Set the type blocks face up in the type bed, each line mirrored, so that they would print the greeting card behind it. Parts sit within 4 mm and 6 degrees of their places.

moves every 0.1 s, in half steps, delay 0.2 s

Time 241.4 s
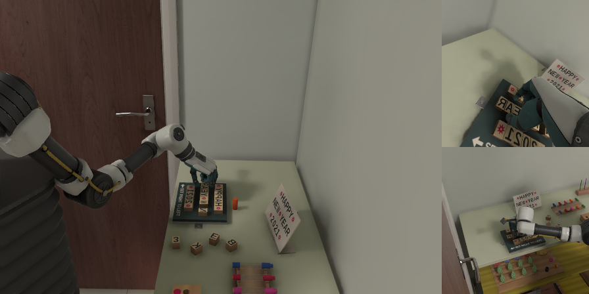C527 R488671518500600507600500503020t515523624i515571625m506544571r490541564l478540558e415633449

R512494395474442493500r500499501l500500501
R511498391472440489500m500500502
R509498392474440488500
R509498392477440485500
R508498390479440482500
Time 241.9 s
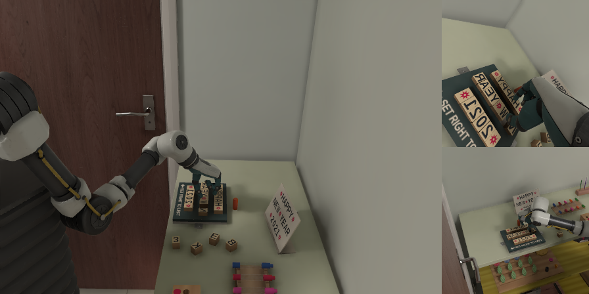C527 R491669494507599488589500546019t515523624i515571625m506544574r490540566l478540559e419640424

R509498392480442480500
R509498398482446481500
R507500414487454483500
R503504433491464486500
R501508457495476491500
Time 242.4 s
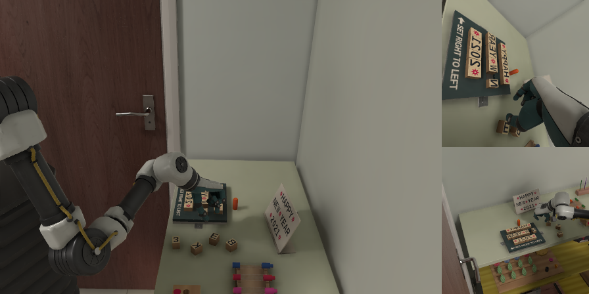C527 R495669469530593480557500582019t515523624i515571625m506544574r490540566l478540559e430631386

R500510477496486495500
hold
hold
hold
hold
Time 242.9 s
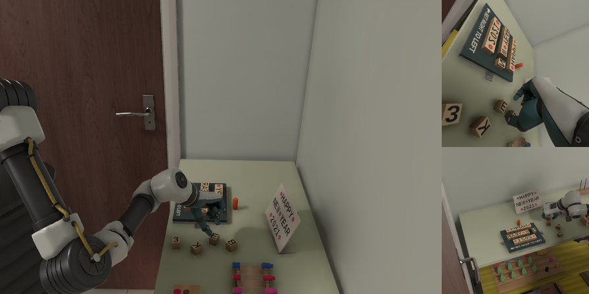C527 R495670461538591482543500590019t515523624i515571625m506544574r490540566l478540559e433625375

hold
hold
R501500502
hold
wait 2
R500504504t500499500i500501500
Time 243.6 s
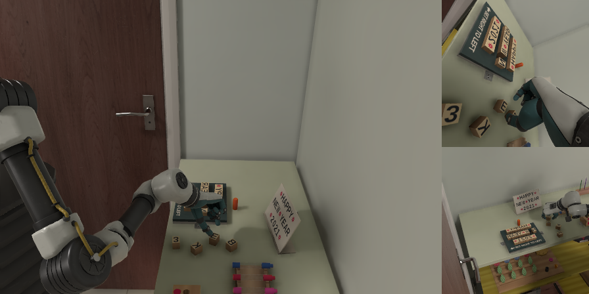C527 R496671461538591482544500590019t515523624i515571625m506544574r490540566l478540559e433625376

R501510504
R503518503
R503524503501498497500
R501528504
R499528503
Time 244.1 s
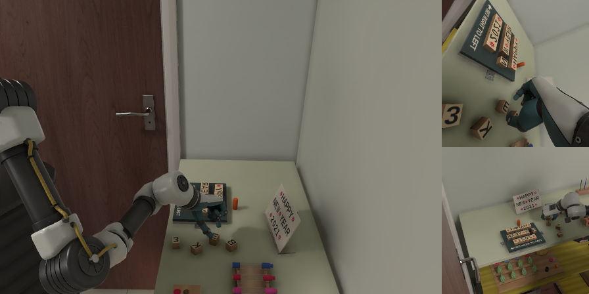C527 R497674461538591482543500590021t515522624i515572625m506544574r490540566l478540559e431627377

R499522503
R499514503
hold
R498500501
hold
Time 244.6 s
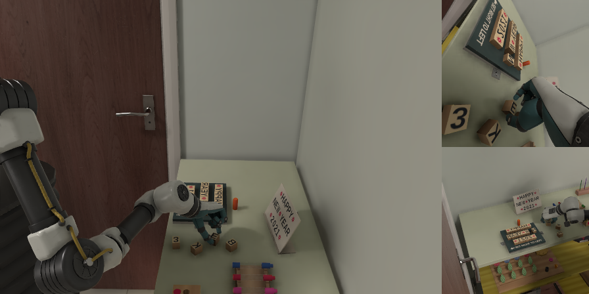C527 R497679461539590482543499590021t515522624i515572625m506544574r490540566l478540559e428630379

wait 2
Rt500504500i500495500
hold
Rt500504500i500495500
Rt500504500i500495500
Ri500495500
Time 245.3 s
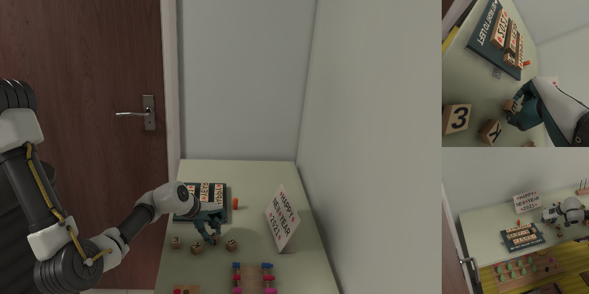C527 R497679461539590482543499590015t515526624i515568625m506544574r490540566l478540559e428630379

Rt500499500i500499500
Rt501504499i501495498m500500499
Rt501510498i501490497m500500497r500500497l501500498
R499496503t502515496i502487496
R499488503t501514496m500500497r500500497l501501497
R499478503500498500500t501514496i502487496m500500497r500500497
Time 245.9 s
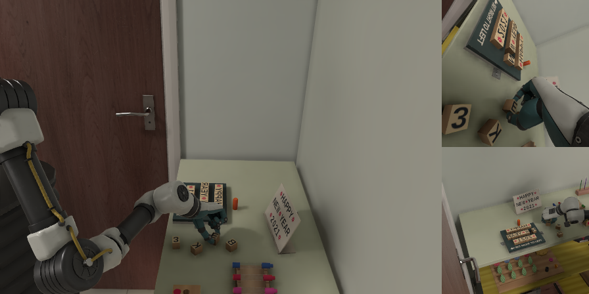C527 R497679461539590482543499590013t515527624i515565625m506544573r490540564l479540558e428630379

R497458503498494501500m500500497r500500497l501500498
R495442508500484500500m500500497r500500497l500500498
R492438520500464500500m500500497r500500497l500500498
R491450527500446500500
R489470534500436500500m500500497r500501497l500501498
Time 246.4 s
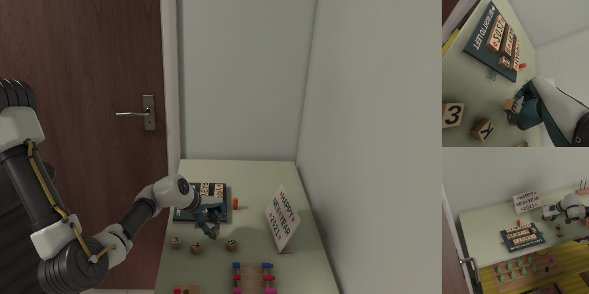C527 R496671462540590485536499593012t515528624i515565625m507544568r490540560l479540555e436622374

R489486534500434500500
R489496534500438500500m500500497l500501498
R492496531500444500500
R492496529500450500500m500501498r499501499l500501499
R495496526500452500500
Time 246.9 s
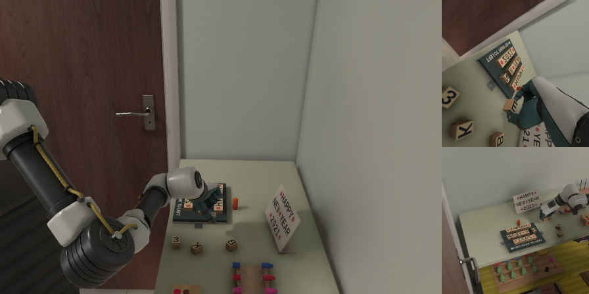C527 R494667470542590506486500599012t515528624i515565625m507544564r490541557l478541552e448609372

R494500524500454500500
R494498524500454500500r500502499
R492498524500452500500
R491498527500450500500
R490498531500444500500
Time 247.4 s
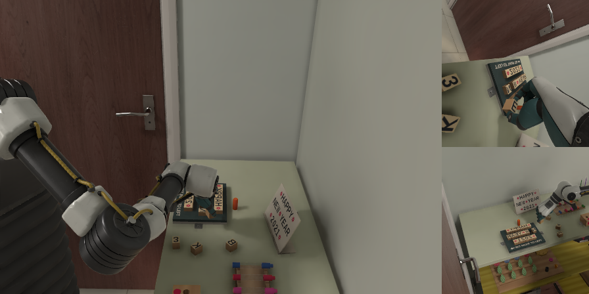C527 R493667477537590522449500586012t515528624i515565625m507545563r490543556l478542551e454608378

R490498536500438500500
R491496538500432500500
R489498538498430501500
R489498540498430501500
R489498538498434501500
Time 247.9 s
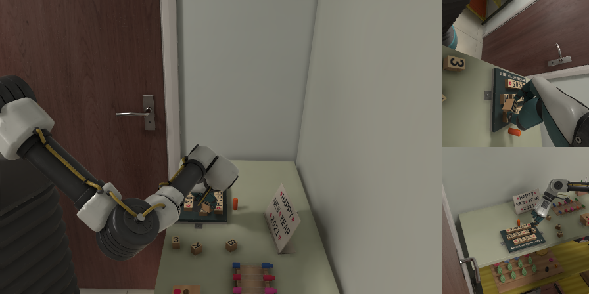C527 R490667484522590537414500551012t515528624i515565625m507545563r490543556l478542551e454617397

R490502531499442498500
R492506524499452498500
R495510515497468499500
R496512508498482501500
R496508501
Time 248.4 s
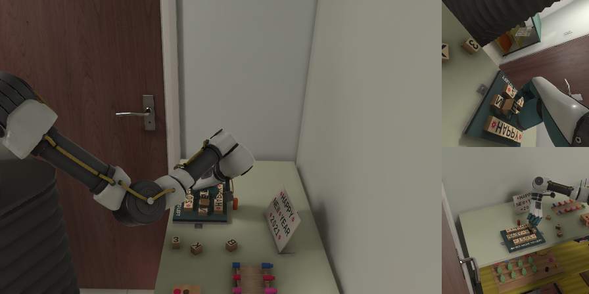C527 R488668493502590543400500505012t515528624i515565625m507545563r490543556l478542551e453619423

hold
hold
hold
hold
R497496497
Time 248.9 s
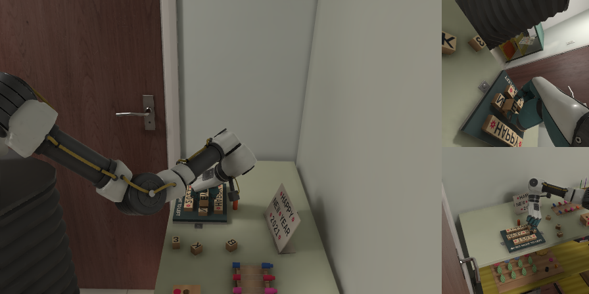C527 R488670493499591542400499500012t515528624i515565625m507545563r490543556l478542551e453619426

hold
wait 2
R496496500
R496496500491500499500
R494496502483498500500
R495498504478498499500
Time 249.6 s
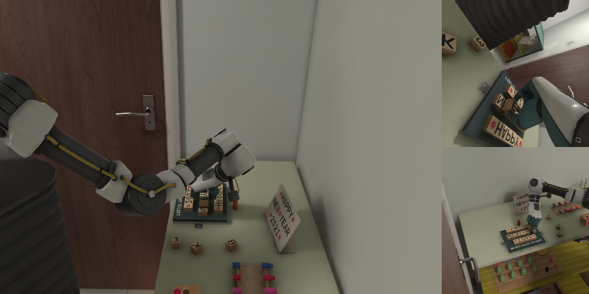C527 R488670493500591542400500500012t515528624i515565625m507545563r490543556l478542551e452619426

R494500507481498501500
R497502503
R496502501496500500500
R498502501
R497500503
